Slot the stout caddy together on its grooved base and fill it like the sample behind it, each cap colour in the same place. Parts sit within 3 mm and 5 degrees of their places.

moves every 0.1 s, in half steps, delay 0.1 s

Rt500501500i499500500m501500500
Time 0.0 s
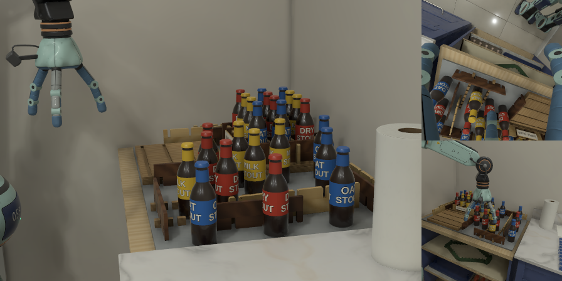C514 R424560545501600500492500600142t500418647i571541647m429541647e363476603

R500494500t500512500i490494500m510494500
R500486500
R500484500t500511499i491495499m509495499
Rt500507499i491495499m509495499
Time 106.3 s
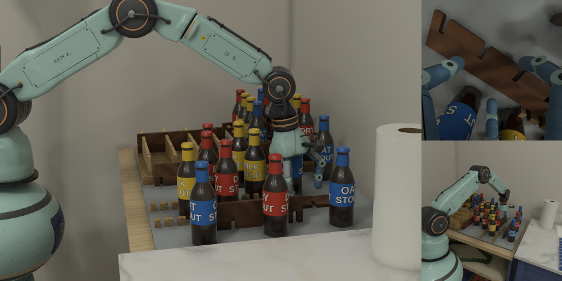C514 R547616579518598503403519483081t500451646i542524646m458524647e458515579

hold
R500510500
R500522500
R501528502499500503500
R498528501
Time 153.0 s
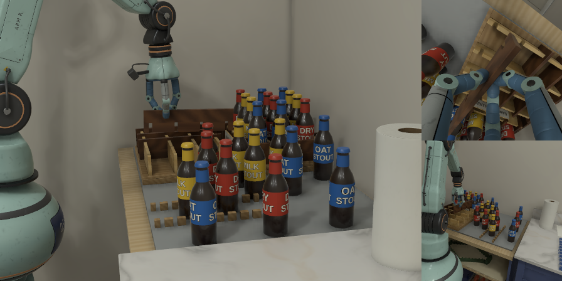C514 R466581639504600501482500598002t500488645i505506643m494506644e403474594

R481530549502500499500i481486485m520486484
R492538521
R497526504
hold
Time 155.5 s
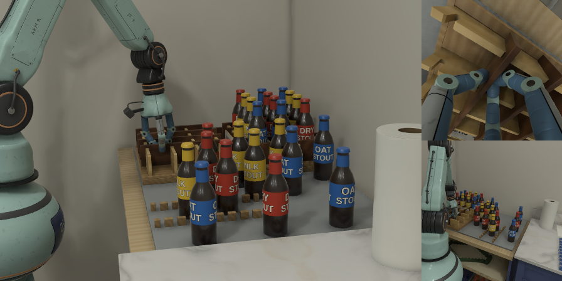C514 R462607648509600499480502598002t500488646i505506643m494506644e414481608

Rt500505498i495496497m505496497
Rt500499500i501500500m499500500
Rt500497500i503502500m497502500
Rt500496500i503502500m497502500
hold
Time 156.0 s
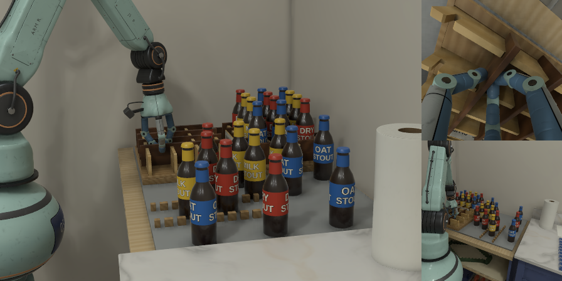C514 R462608648509600499480502598008t500485646i507507644m492507644e414481608

Ri502501500
Rt500501499m498501500
hold
Rt500501500
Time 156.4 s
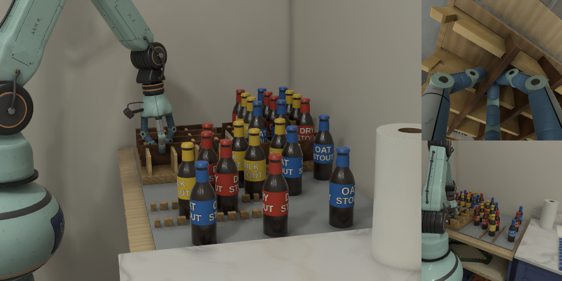C514 R462608648509600499480502598011t500483646i509508643m491508644e414481608

hold
hold
R500482500m499500501
R500462500
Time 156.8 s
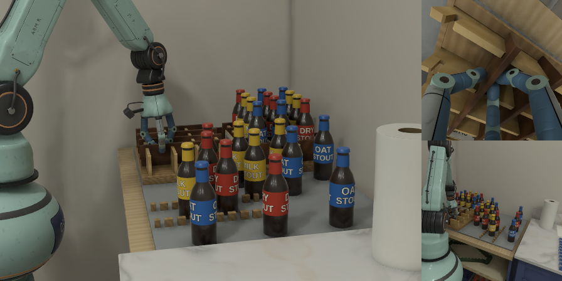C514 R462607648509600499480502598011t500484646i509509644m490508644e414481608

R500448500t500499500i503500501m497501501
R500448500t500498500i505501502m496501501
R500466500t500498501i506501503m495501502
hold
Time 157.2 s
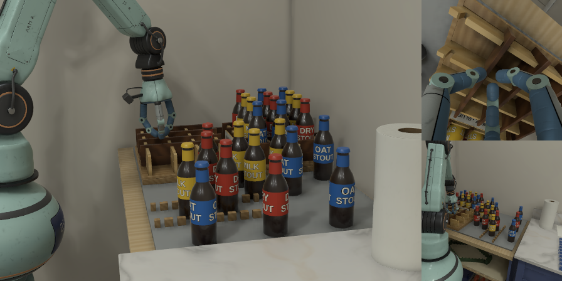C514 R462597648509600500480502598016t500482646i512509645m487509645e409478604

Ri503500501
hold
Ri501500500m499500500
B500504500
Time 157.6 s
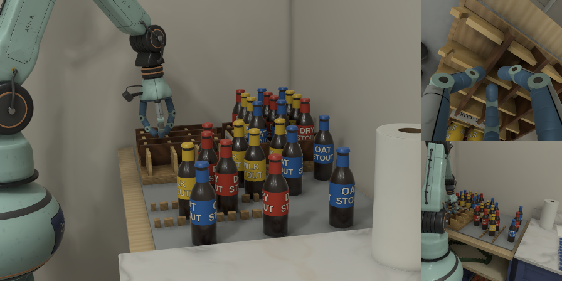C514 R462597648509600499480502598020t500481647i516509646m485509646e409478603

B500511500
B500518500
B500524500
B500529500
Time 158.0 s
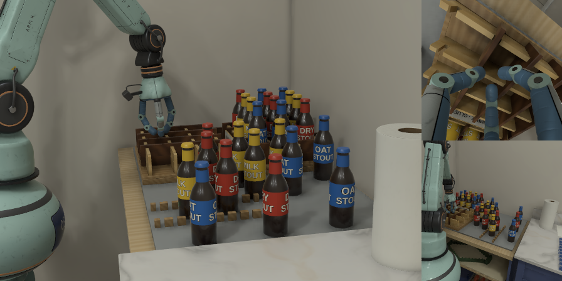C514 R461597654509600500480502598021t500481647i516509646m484509646e408478607

B500532500
B500532500
B500531500
B500529500
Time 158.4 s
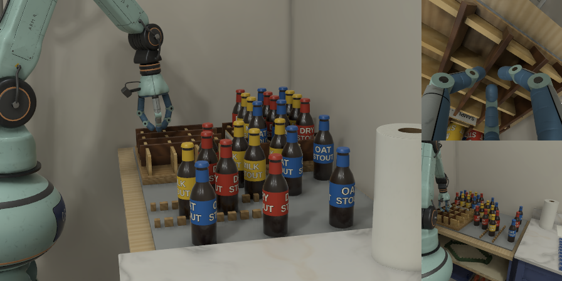C514 R458597667509600499480502598021t500481647i516509646m484509646e405478620

B500525500
B500518500
B500511500
hold
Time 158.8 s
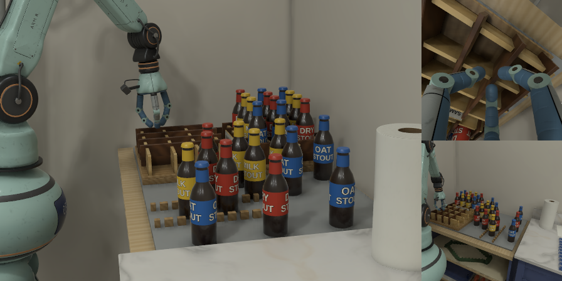C514 R456597677509600499480503598021t500481647i516509646m484509646e403478631

hold
hold
hold
hold
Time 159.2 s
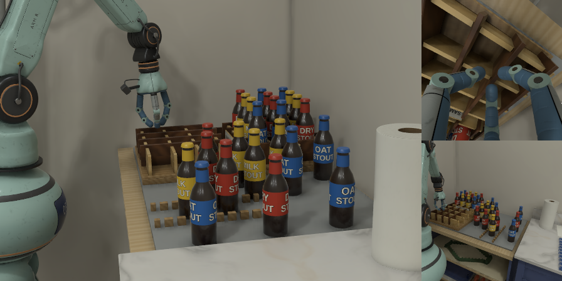C514 R456597677509600500480502598021t500481647i516509646m484509646e403478632

R501488502
R504474503
R510458507500504500500
R517448512500514500500
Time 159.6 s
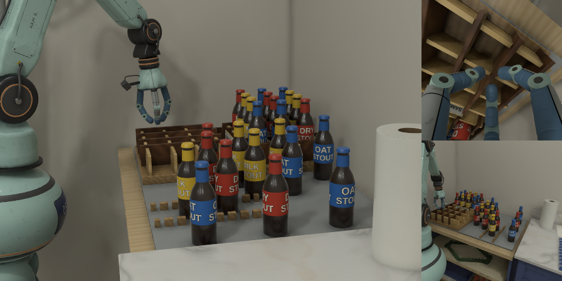C514 R457593678509600499480502598021t500481647i516509646m484509646e402477631

R531450523503540501500
R545456534504564500500
R551472538503576501500
R552488540503582501500
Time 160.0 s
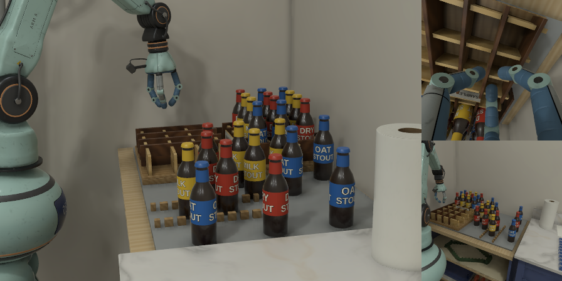C514 R464582683508600499515500599021t500481647i516509646m484509646e403477632

R548500537504584498500
R545504534504582498500
R542508533503584496500
R541512532503584496500
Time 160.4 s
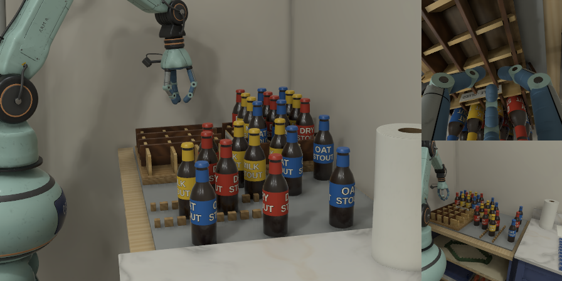C514 R475582691506600496570498571021t500481647i516509646m484509646e411483639

R539514531503582496500
R539514531505582496500
R539516531505582496500
R538516529503584496500
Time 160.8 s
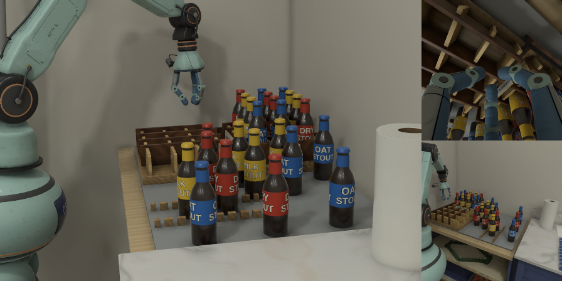C514 R483585698505600495598496517021t500481647i516509646m484509646e419491646

R539516531502584495500
R539518531502584495500
R539520532500582496500
R544520533500584496500
